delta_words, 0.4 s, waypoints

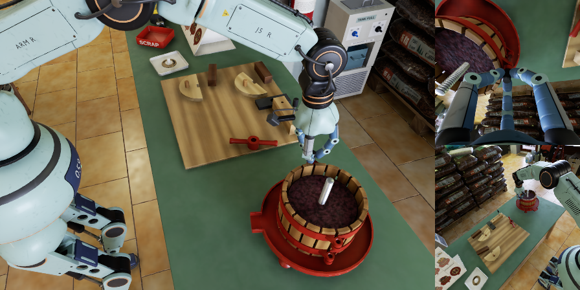R 203 565 482, 11 99 -9, 47 3 88, 11, tips 0 -14 146, 11 6 147, -11 6 146. Base. Camera 1491, -2 74 67, 100 3 0

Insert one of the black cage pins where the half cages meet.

R right 4 away 1 close 11t500509495i489492493m511494494
